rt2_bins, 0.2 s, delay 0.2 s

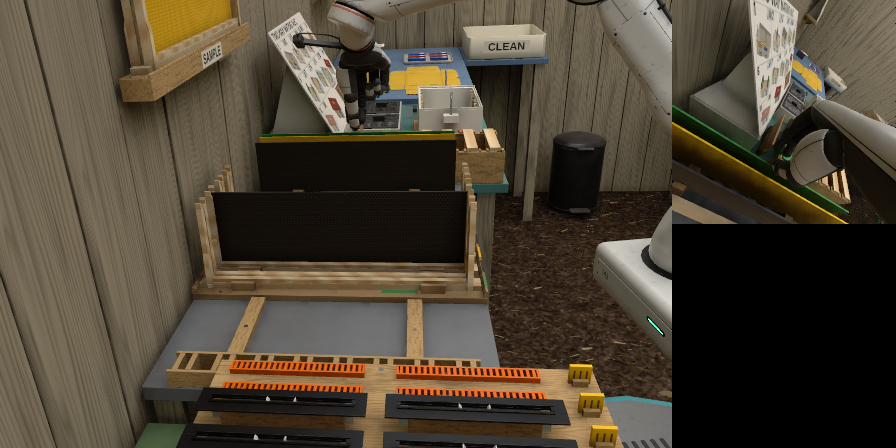R 572 -502 169, -1 -8 -100, -19 -98 8, 14, tips 22 49 177, 34 84 178, 9 84 178, -14 57 94, -30 56 85. Base. Camera 703 847 537, -5 -91 -42, -100 8 -5

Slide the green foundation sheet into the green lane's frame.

0 127 133 117 128 128 128 230 128 128 128 128 128 128 128 128 128 128 128 128 128 128 128 128 128 128
